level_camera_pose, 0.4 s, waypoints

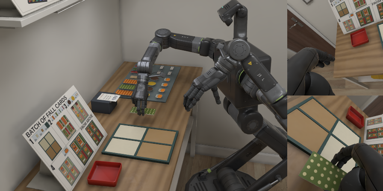R -26 847 1440, 0 100 -1, -26 -1 -96, 54, tips 15 11 124, 24 79 126, 6 80 126, -10 43 56, -22 42 51. L 191 558 987, 0 100 0, 98 0 18, 96, tips 15 12 123, 21 -106 124, 4 -106 125, -13 -107 122, -28 -104 102. Base. Camera 1725, -1 47 88, 100 3 0
R493712610500600499474499404054t500500500i500500500m500500500r500500500l500500500 L548640497500600500598500518096t500500500i500500500m500500500r500500500l500500500 B500500500

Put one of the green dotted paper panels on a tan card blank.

R508714576500600499474499404039t501512499i500493499m500496498r500499500
